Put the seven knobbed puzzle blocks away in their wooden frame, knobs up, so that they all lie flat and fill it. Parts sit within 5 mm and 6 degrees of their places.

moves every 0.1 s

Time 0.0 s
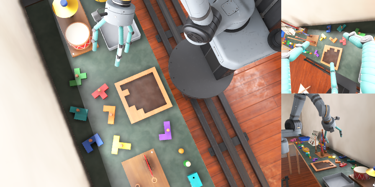C579 R469757334480569430405503530128e520663367

R500500500500500500460
R498494500501499501460
R495484499502497503460
R486474499505490509460
R474468499509482516460
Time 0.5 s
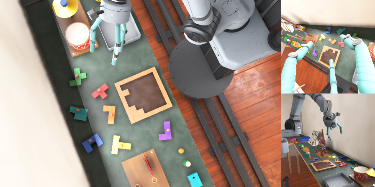C579 R465749334480571432402492520103e522661365

R463472499512475522460
R456484498514471525460
R454494497515469525460
R453498497515468525460
R453499498514467525460
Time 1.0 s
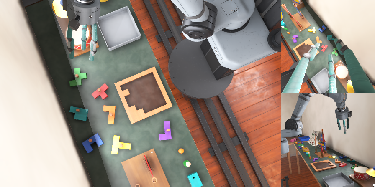C579 R441743333483580442421454460058e511665364

R454500499513466524500
R456500499513468522500
R459500498512470519500
R469500498509477515500
R482501500505487509500
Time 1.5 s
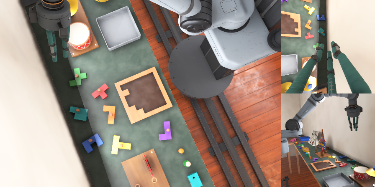C579 R421743332485586451470449419031e493676365

R492500501501495505500
R498499500500499502500
hold
R500501499500500500500
hold
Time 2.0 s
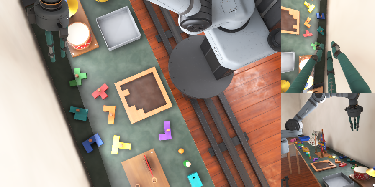C579 R420743332484586451474449418031e491677365

hold
hold
R499501500
R499504500e500505500
R500508500e500510500
R500513500e500514500
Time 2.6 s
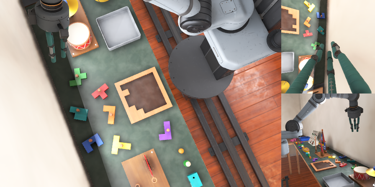C579 R420746332484586451473449418031e491679365

R500517500e500517500
R500521500e500520500
R500524500e500522500
R500526500e500522499
R500526500e500521499
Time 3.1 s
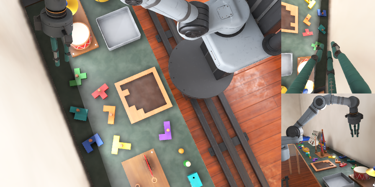C579 R420758332484586451473449418031e491690365

R500521500e500520500
R500518500e500520500
R500520501e500520500
R500520500e500520500
R500521500e500520500
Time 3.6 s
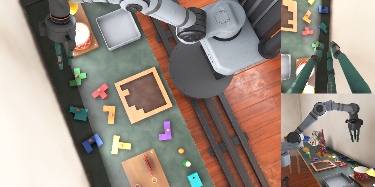C579 R420769332484586451474449418031e491701365

R500520500e500520500
R501519500e500520500
R500520500e500520500
R500520500e500520500
R500520500e500520500
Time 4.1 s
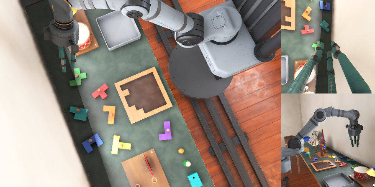C579 R420780332484586451474449418031e491712365

R500519500e500520500
R500519500e500520500
R500521500e500521500
R500520500e500521500
R500520500e500520500
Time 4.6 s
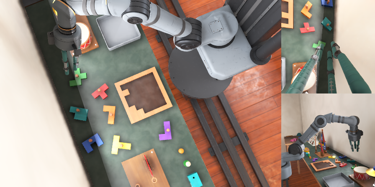C579 R420791332484586451473449418031e491723365

R500520500e500520500
R500520500e500520500
R500520500e500520500
R500520500e500520500
R500519500e500520500
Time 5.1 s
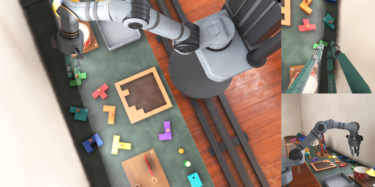C579 R420802332484586451473449418031e491734365

R500521500e500520500
R500520500e500520500
R500520500e500520500
R500518500e500520500
R500517500e500520501
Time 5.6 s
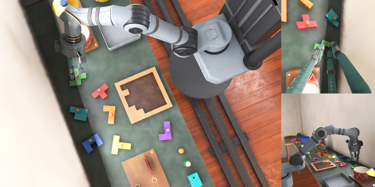C579 R420811332484586451473449418031e491744365

R500513500e500519501
R500509500e500513500
R500505500e500506500
hold
hold
hold
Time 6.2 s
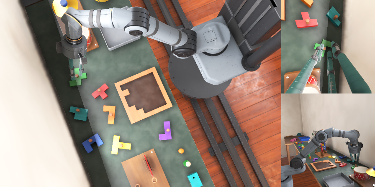C579 R420815332484586451473449418031e491750365

hold
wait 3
R499507501
R498514501
R498519501
R499520500
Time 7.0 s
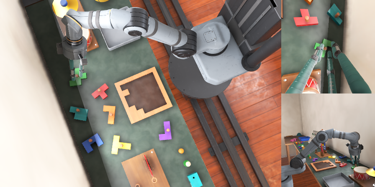C579 R420820332484586451473449418031e490751365

R499516500
R499511500500500500468
R500506500
hold
R500501500
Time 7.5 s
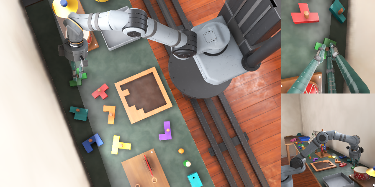C579 R419826332484586451473448419018e489752365

hold
hold
hold
hold
hold
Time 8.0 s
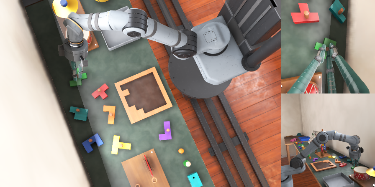C579 R419826332484586451473448419016e489752365

hold
R500491500
R501481500
R504471499500501500500
R508467497500504500500
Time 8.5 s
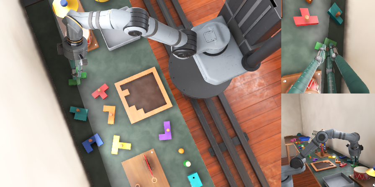C579 R420819332484586451473449419016e491750365

R520475492500510500500
R535487486500516500500
R548495480500522500500
R554499478500525499500
R557502478500525498500
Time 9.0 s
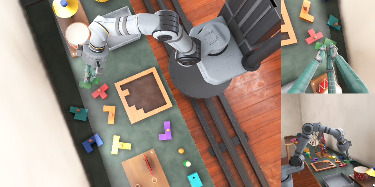C579 R439811324467585458449447432016e520734353

R557502478501526498500
R557501478501526498500
R557501477500526498500
R553501479500525498500
R550501480501524498500
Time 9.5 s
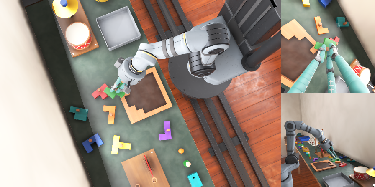C579 R469812313453585477423447464016e559729338

R548501480501523498500
R548501480500523498500
R546501481500522499500
R540502484501520499500
R530506488501516500500
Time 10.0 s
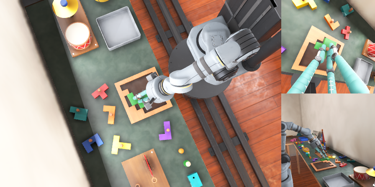C579 R494812303449586497414448497016e580729333

R516512493501509500500
R506515497
R501514499499501499500
R500509499
R500504500
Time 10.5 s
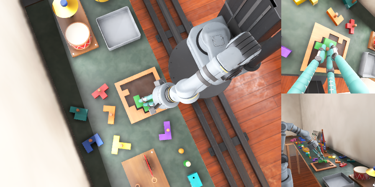C579 R498818300449586502414449505016e580729330

hold
R500500500
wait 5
R500500499500499500500
R499501498500498500500
R498502498500497500500
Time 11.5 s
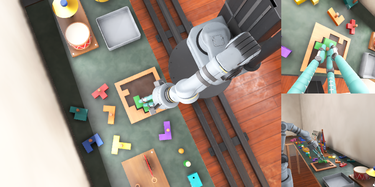C579 R498819300449586501414449503016e580729330

R498502498500497500500
R499503499
R500504500
R500504500
R500504500
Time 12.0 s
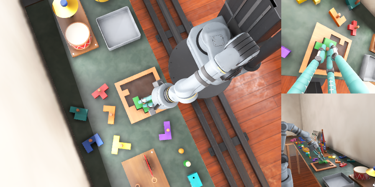C579 R497820300449586500414449501016e579730330

R500505500
R500505500
R500504499
R500504498
R499504498
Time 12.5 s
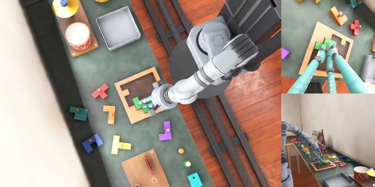C579 R497823299449586500414449501016e578730329

R499503499
R500502500
hold
R500501500500500500500
hold
hold
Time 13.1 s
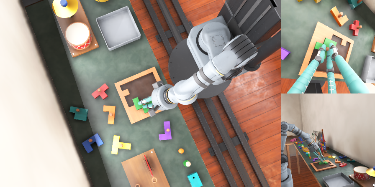C579 R497824299448586499414448501016e577730328

R500501500500500500510
R500501500500500500508
hold
hold
hold
hold
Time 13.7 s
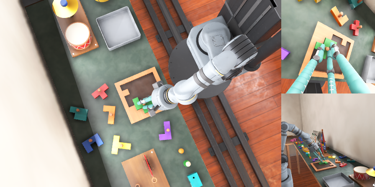C579 R497824299448586499414448501024e577730328

R500492500
R499483499
R494478496500498500500
R487480491500495500508
R473487482500490500500
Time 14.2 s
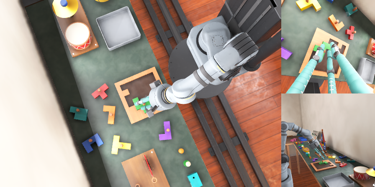C579 R494816297448586498414448498025e578729330

R462496473500485500500
R453500468500482500500
R450500465500481501500
R449500465500481501500
R449500465499481501500
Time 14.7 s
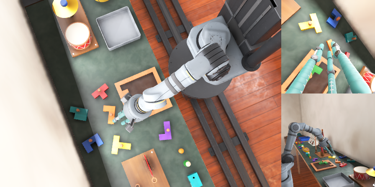C579 R468815279452586482420449468032e554733323

R449500464499480501500
R449500464499480502500
R450500465498481502500
R452500467498482501500
R463502474498486501500
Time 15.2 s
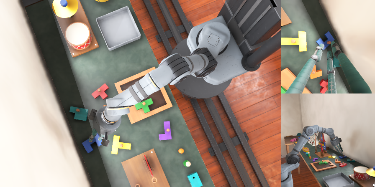C579 R442815261461586467435449444032e524743317

R475504482498490501500
R487505490499494501500
R494505496499498501500
R499503498
hold
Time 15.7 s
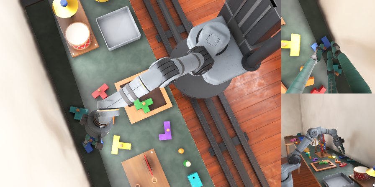C579 R437817257462585463439447440032e515748316

hold
hold
hold
R498506501
R497512501
R497517501
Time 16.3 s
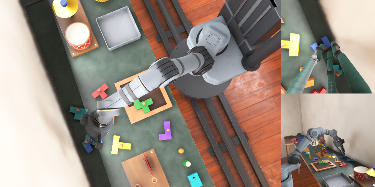C579 R437820257462585463439447440032e515749315

R498518500
R499514501
R500509500500500500468
R501505500
hold
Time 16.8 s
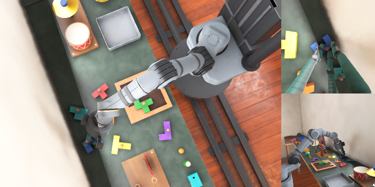C579 R436826258462585463439447441028e514750315

R500501500
R500501500
hold
hold
hold
